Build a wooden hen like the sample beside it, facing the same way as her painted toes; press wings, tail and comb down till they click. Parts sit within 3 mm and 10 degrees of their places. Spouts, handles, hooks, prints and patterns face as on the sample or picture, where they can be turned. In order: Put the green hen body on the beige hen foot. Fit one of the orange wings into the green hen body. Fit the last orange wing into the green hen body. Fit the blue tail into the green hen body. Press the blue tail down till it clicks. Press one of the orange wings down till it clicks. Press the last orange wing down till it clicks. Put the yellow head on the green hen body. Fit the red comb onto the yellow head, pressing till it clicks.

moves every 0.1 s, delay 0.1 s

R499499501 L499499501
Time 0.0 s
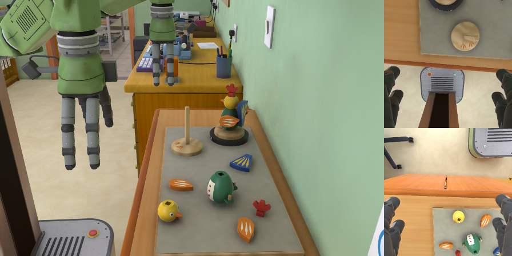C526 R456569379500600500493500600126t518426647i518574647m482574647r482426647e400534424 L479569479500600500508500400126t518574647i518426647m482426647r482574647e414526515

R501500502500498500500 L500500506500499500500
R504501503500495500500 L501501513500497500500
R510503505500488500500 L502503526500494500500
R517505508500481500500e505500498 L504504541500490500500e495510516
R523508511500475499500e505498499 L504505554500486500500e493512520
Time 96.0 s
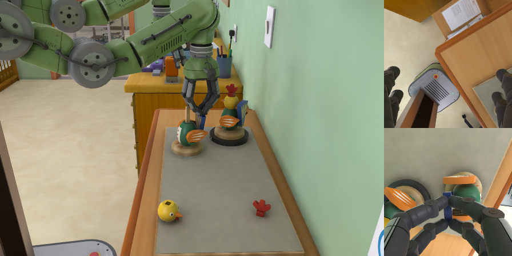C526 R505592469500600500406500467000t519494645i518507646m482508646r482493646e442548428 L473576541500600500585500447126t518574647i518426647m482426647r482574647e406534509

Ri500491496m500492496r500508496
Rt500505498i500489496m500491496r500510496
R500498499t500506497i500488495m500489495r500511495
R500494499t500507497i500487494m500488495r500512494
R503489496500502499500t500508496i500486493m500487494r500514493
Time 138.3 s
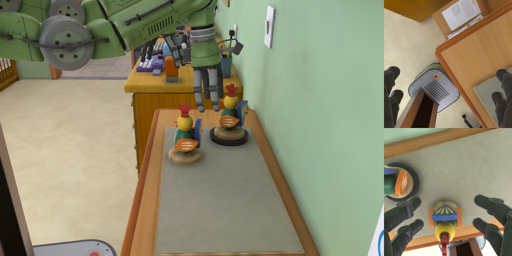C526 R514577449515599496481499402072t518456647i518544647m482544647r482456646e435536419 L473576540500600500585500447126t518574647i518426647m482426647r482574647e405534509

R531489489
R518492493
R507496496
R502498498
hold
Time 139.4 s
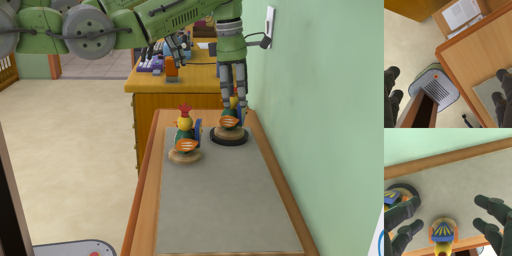C526 R526573445515599496482499402072t518456647i518544647m482544647r482456646e447531420 L473576540500600500585500447126t518574647i518426647m482426647r482574647e405534509

hold
hold
hold
hold
hold
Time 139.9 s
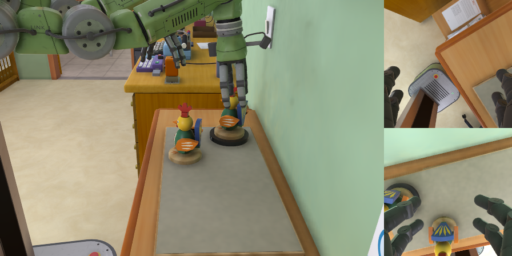C526 R526573445515599496481499402072t518456647i518544647m482544647r482456646e447531420 L473576540500600500585500447126t518574647i518426647m482426647r482574647e405534509

done
